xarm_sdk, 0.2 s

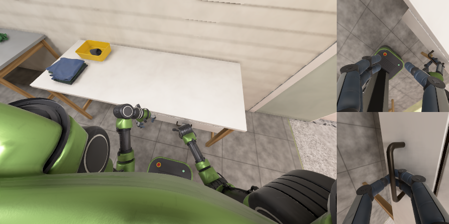R 462 -35 701, 72 0 -70, 70 0 72, 0, tips 0 -4 143, 12 1 144, -12 1 144. L 353 217 892, 3 -4 -100, 60 -80 5, 52, tips 0 35 146, 12 -34 147, -12 -34 147. Base. Camera 96 15 1583, 47 11 -88, 22 -97 0
right.set_servo_cartesian([461.5, -35.3, 701.3, 134.1, -0.1, 90.0])
right.set_gripper_position(0)
right.move_thumb(0.0, -4.4, 143.1)
right.move_index(11.5, 0.9, 144.3)
right.move_middle(-11.5, 1.0, 144.3)
left.set_servo_cartesian([352.7, 216.7, 892.0, 176.9, -0.1, 36.9])
left.set_gripper_position(349)
left.move_thumb(0.0, 35.0, 145.5)
left.move_index(11.5, -34.0, 146.7)
left.move_middle(-11.5, -33.8, 147.1)
base.move(0.0, 0.0, 0.0)

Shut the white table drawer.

right.set_servo_cartesian([463.9, -33.8, 703.2, 134.3, -0.1, 89.9])
right.set_gripper_position(2)
right.move_thumb(0.0, 11.8, 134.3)
right.move_index(11.5, -8.6, 139.2)
right.move_middle(-11.5, -8.6, 139.1)
left.set_servo_cartesian([352.3, 216.8, 892.1, 176.8, -0.2, 36.9])
left.set_gripper_position(351)
left.move_thumb(0.0, 35.2, 145.5)
left.move_index(11.5, -34.1, 146.6)
left.move_middle(-11.5, -33.9, 147.0)
base.move(-0.2, 0.0, 0.0)
